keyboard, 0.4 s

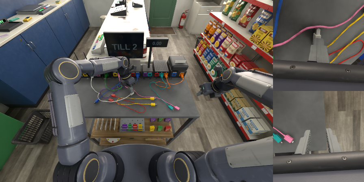R 382 495 367, -1 94 34, 100 0 1, 31. L -36 593 466, 26 95 -20, 64 -32 -69, 0. Base. Head 0 52. Camera 1505, 0 79 62, 100 0 0

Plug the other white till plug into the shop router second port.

L> a7 f2 w7
